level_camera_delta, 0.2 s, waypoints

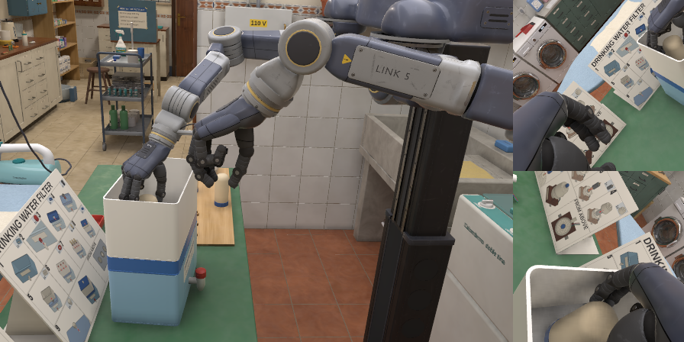R -216 457 914, 0 100 0, -63 0 -77, 45, tips 15 16 125, 24 76 126, 7 76 126, -10 40 66, -21 39 60. L -36 270 646, 0 100 1, 97 0 -25, 20, tips 15 -30 124, 24 -65 126, 6 -65 126, -10 -40 66, -21 -39 59. Base. Camera 740, 2 37 93, 100 -6 0

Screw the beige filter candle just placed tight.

R501500500500527500483t500517497i499494499m500493498r500500498l500500498 L500500500500500500501t500500500i500500500m500500500l500500500 B500500500
